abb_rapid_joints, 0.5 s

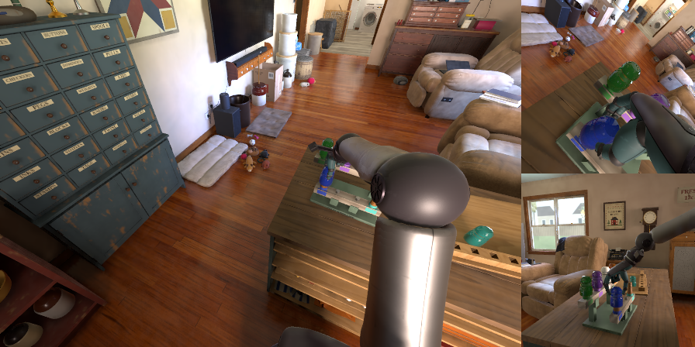R joints -20 38 -6 78 0 27 6, 678 184 174, 0 -1 -100, 98 18 0, 40, tips 14 20 124, 24 75 125, 6 74 125, -10 43 56, -22 42 51. Torso joints 625. Base. Camera 18 188 735, 66 30 -69, 41 -91 0
MoveAbsJ [-20.5,38.0,-6.3,78.1,-0.2,27.4,6.1], vmax, fine, tool0;
g_MoveTo 40.1;
Set_thumb [14.4,19.6,124.2];
Set_index [24.2,75.1,125.1];
Set_middle [6.1,74.4,125.0];
Set_ring [-10.1,42.7,55.6];
Set_little [-21.9,41.6,51.0];
Set_torso [624.6];
Set_base [0.0,0.0,0.0];

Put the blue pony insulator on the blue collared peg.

MoveAbsJ [-46.2,56.5,-43.6,57.0,-1.8,65.8,77.6], vmax, fine, tool0;
g_MoveTo 25.4;
Set_thumb [18.4,44.4,118.2];
Set_index [22.2,60.9,122.1];
Set_middle [6.1,63.2,121.9];
Set_ring [-10.6,42.1,56.1];
Set_little [-21.4,41.2,51.4];
Set_base [-0.1,-0.2,0.0];
